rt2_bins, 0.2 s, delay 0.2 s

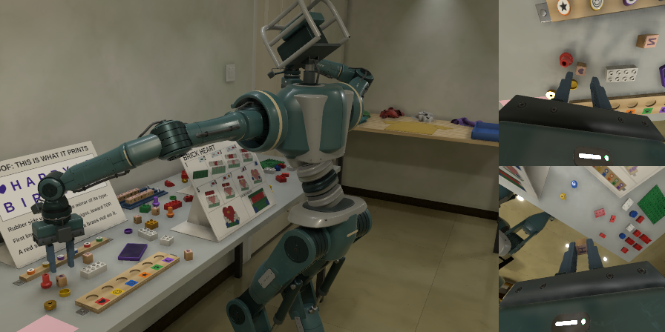R 337 -300 344, 1 1 -100, 87 -49 0, 19. L 211 756 60, -1 0 -100, -10 -100 0, 34. Base. Camera -873 1230 633, 66 -70 -27, -73 -69 2

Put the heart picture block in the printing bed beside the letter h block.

0 128 128 128 128 128 128 232 128 128 122 128 128 128 176 128 128 128
